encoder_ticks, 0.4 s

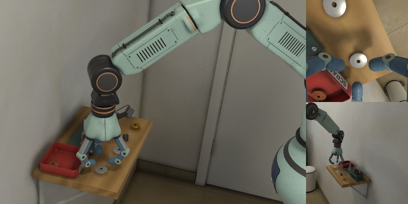R joints -30 42 77 -5 54 -90, 501 302 33, 0 0 -100, -54 84 0, 40, tips 0 -28 132, 24 14 133, -24 14 133. Torso joints 262. Camera 141 1182 780, 22 -83 -51, -95 -31 9
1705,2528,2922,1989,2659,1025,40,0,-28,132,24,14,133,-24,14,133,262

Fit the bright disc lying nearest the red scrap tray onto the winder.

1705,2538,2925,1989,2647,1026,40,0,-28,132,24,14,133,-24,14,133,262
